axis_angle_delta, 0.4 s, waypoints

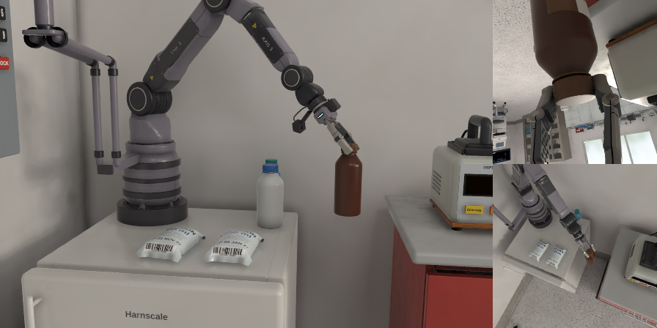R 542 -242 253, 61 -27 -74, 41 91 0, 34. Camera 484 -1396 406, -15 97 -17, 99 15 0

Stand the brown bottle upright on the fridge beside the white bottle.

position: -14.3 7.9 -2.1; rotation: 0.00 0.00 1.00 20.3; gripper: 0.0
